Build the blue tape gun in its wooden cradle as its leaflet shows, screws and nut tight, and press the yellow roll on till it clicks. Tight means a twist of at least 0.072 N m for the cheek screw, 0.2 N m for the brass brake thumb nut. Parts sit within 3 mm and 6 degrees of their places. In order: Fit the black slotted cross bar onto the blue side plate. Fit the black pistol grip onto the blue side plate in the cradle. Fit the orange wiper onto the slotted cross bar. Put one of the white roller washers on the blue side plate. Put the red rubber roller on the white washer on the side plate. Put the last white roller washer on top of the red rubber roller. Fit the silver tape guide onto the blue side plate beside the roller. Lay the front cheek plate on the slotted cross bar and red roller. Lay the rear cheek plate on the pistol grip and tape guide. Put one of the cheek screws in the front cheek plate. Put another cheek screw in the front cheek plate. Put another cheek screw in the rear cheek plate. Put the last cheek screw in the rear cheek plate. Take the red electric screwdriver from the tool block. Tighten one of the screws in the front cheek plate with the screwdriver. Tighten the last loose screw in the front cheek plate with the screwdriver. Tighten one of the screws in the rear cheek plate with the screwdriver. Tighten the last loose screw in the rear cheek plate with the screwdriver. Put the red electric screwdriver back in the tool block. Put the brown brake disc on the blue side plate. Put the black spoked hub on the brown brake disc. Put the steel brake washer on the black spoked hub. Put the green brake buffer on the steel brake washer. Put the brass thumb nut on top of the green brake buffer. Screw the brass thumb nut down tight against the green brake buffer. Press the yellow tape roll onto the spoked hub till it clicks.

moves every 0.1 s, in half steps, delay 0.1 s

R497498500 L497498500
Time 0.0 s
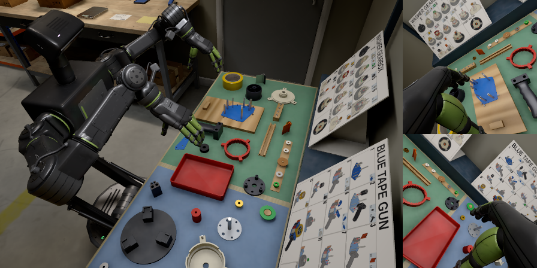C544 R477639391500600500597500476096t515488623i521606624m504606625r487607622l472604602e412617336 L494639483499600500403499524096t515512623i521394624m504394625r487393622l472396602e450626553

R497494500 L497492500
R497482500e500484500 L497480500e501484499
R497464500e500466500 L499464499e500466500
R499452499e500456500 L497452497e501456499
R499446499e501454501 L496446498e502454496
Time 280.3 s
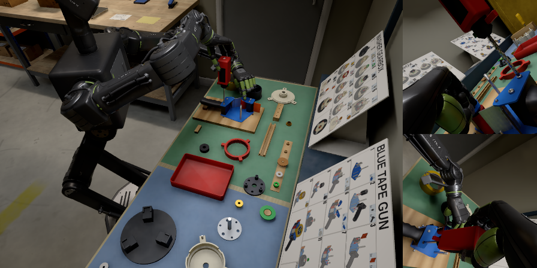C544 R512636483523596483559500581037t512518624i522567625m504571624r488573621l473586610e478582395 L537682489519576438479565573000t521456580i517453624m506457575r490460566l478461560e459644560

R499490496500496500500
R496488496500492500500i497479493r500494499
R496486496501490499500
R496486498501486499500
R496486498500484500500
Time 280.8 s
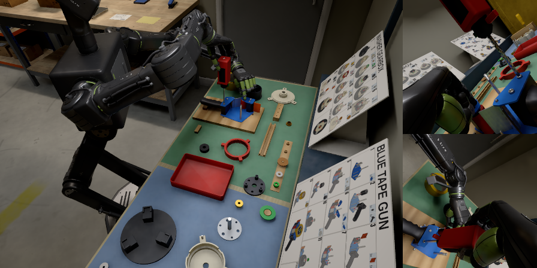C544 R511635483524596485551501586037t516519624i521569625m504572625r487572621l473586610e478584393 L538682489519576437479565573000t521456580i517453624m506457575r490460566l478461560e459644560

R496486498500484500500
R496488498501484499500t513546479i499475492m500486496r501494498
R496488498501482499500e501504489
R495490497501480499500
R495490497501480499500t508544480i500473491
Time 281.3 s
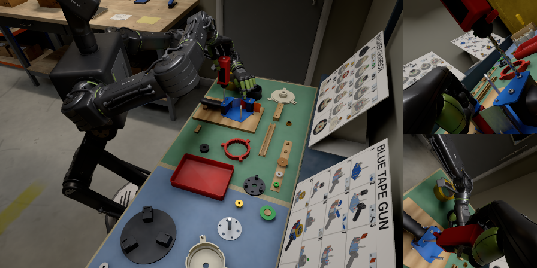C544 R511635483526596490533501594035t523522624i520572626m503571625r487570621l473586610e479587389 L538682489519576437479565573000t521456580i517453624m506457575r490460566l478461560e459644561

R494490500501482499500
R494490500501482499500t504543480i500472490r500497500
R496492498501482499500t501542481
R496492498503488500500
Rt497541482i500471490r500498500
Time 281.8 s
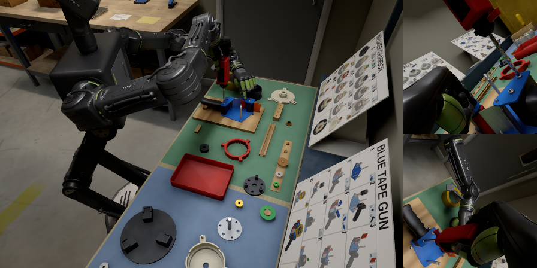C544 R511635482529596495513501599033t529523624i520573626m502569625r488567620l473586610e481591387 L538682489519576437479565573000t521456580i517453624m506457575r490460566l478461560e459644560

hold
Rt495541482m502489495r500498500
R497492500501500499500
R497492497501490499500t494541482r500497500
R497492497501480501500
R498500494501484501500t493541482
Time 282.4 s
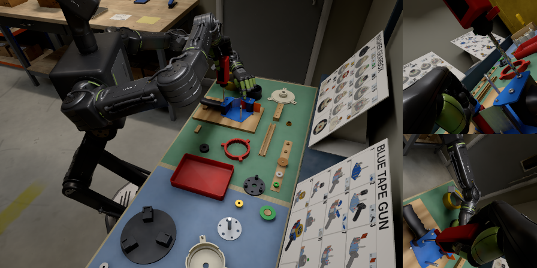C544 R511634483529596497508500600033t528523624i518573626m503569625r488565621l473586610e481592386 L538682489519576438479565573000t521456580i517453624m506457575r490460566l478461560e459644560

hold
R497498497500500500500t492541482i502471490r501496499
hold
R497496500t491541482m502488495 L496510501
R499484499 L496494501
